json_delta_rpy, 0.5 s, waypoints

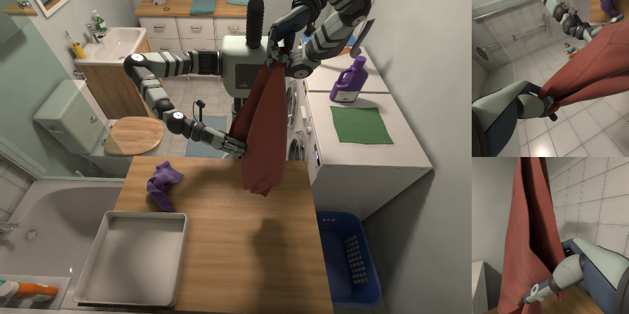R 512 -54 1255, -25 79 -55, 78 50 37, 81, tips 13 -11 103, 17 86 105, 3 89 105, -11 90 102. L 524 51 1544, 86 9 -50, -10 99 0, 0, tips 20 -59 93, 16 -70 108, 5 -28 99, -10 -56 103. Base. Camera 983 -41 1821, -58 -2 -81, -4 100 0

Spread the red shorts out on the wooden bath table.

{"right": {"position": {"x": -0.2, "y": 0.1, "z": 0.1}, "thumb": {"thumb_x": 0.1, "thumb_y": -0.1, "thumb_z": 0.4}, "index": {"index_x": 0.1, "index_y": 2.7, "index_z": -0.7}, "middle": {"middle_x": 0.0, "middle_y": 0.2, "middle_z": 0.0}, "ring": {"ring_x": 0.1, "ring_y": -0.6, "ring_z": 0.4}}, "left": {"position": {"x": -0.4, "y": 0.1, "z": 0.6}, "rotation": {"roll": -0.1, "pitch": 0.0, "yaw": 0.0}, "thumb": {"thumb_x": -1.9, "thumb_y": -12.8, "thumb_z": -11.6}, "index": {"index_x": 0.7, "index_y": 14.2, "index_z": -0.6}, "middle": {"middle_x": 0.2, "middle_y": 2.0, "middle_z": -1.5}, "ring": {"ring_x": 0.0, "ring_y": -0.1, "ring_z": 0.0}}, "base": {"forward": -0.1, "left": 0.0, "turn_left": 0.0}}
